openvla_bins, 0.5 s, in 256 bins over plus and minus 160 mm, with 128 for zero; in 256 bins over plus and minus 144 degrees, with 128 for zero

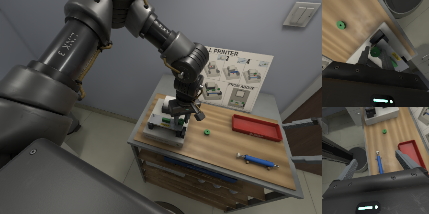R 413 110 440, -67 29 68, 33 -71 63, 110. L 86 61 594, 0 66 75, -97 18 -16, 34. Base. Camera 606, 0 -66 -75

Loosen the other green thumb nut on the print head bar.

128 128 128 128 128 128 255 128 128 128 128 127 127 32 128 128 128
